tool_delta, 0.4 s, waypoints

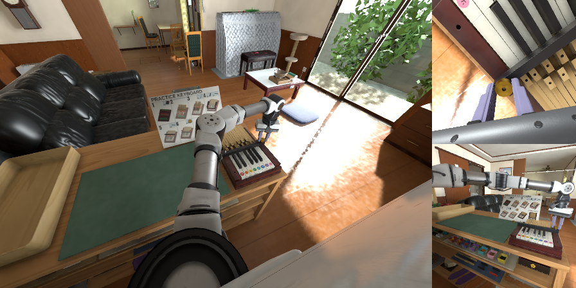R 259 557 575, 0 100 0, -100 0 7, 26. Base. Camera 661, 0 72 69, 100 0 0

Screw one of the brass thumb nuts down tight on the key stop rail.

R499501501499500550474 B500500500
